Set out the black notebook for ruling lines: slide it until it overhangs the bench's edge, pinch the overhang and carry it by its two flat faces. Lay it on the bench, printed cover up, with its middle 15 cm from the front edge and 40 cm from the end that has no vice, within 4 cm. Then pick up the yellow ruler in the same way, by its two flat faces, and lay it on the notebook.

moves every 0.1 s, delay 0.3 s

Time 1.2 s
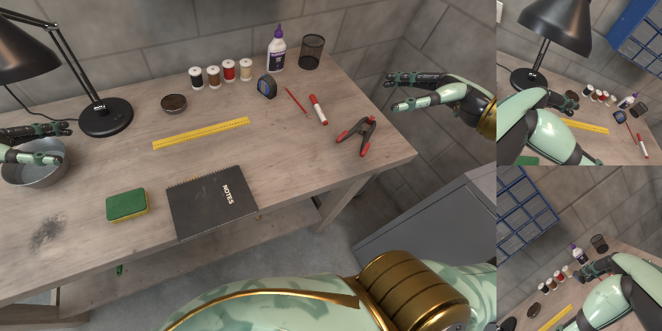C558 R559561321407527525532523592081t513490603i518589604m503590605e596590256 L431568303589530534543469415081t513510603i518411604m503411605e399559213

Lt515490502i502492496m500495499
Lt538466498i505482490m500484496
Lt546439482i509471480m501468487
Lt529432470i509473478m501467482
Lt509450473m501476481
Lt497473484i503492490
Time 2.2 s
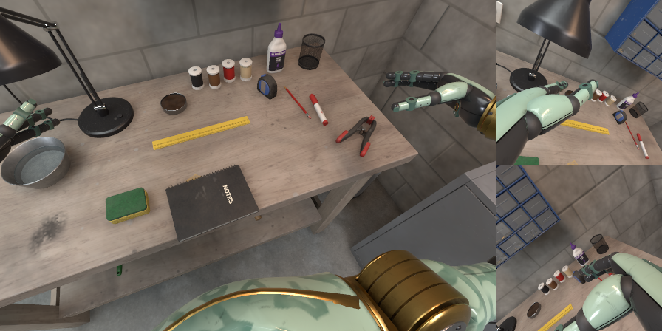C558 R559560321407527525532523592081t513490603i518589604m503590605e596589256 L431567303589530534543469415045t561433576i528380581m504371585e399558213

R493507495495500504500t500512501i500487501m500488500 L505507502502501506500
R490512493492500506500t500512500i500489500m500488500 L510512504503502509500i499505504m500509508
R488516492490500508500t500511500i500489500m500488500 L513517506504502512500i499504503m500515510
R487520493487500510500t500511500i500490500m500488500 L515520507505502515500i499504502m500518511
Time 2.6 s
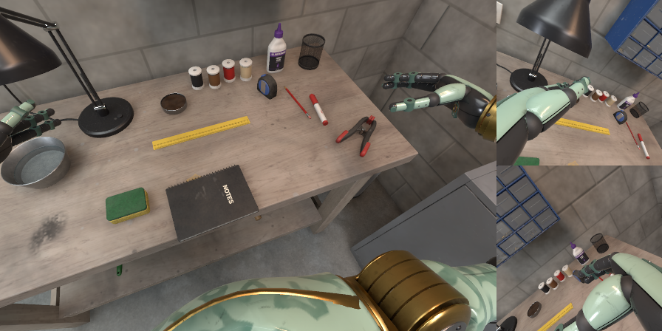C558 R558561321407527525532525592075t513495604i518582606m503584605e596590256 L431568303589531534543471415035t558427573i528384586m504373589e399558213

R488522494486500510500t500502500i500500499m500499500 L516522508505503517500i499505502m500509505
R490524495485500510500t501514498i500492499m500496499 L516522508504503517500i499506502m500508504
R491525497485500509500t500503500i500495500m500496500 L516522508504503517500i499506502
R492526498486501508500t500503500i500496500e496506494 L515521506504503516500i501496496m500502501
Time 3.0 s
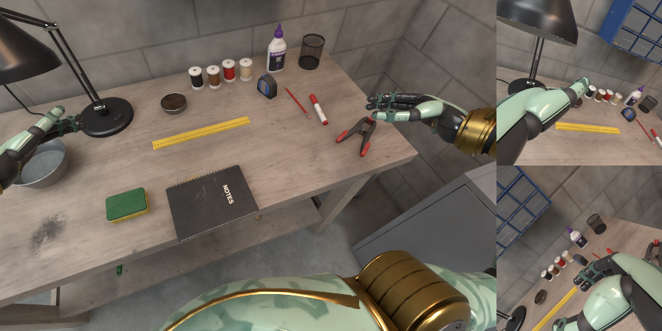C558 R553568318404518522528542586046t513510605i518568606m503568605e595593252 L436576306583545534545484412022t557427572i526394595m504391601e399556216

R492527498486501507500t500512498i500492499m500495499e496507494 L515521505503504515500t500499500i500504501m500508503
R491531497485501507500t499500500i500500501m500499500e497506492 L515521506502504516500t498498500i498514505m500517505
R489535495484502507500t500497500i500502500e496505490 L514522507503504517500t496497499i497521507m500524505
R486538494484502506500t500494501e496506489 L513522507503504517500t501500500i500501500m500494498
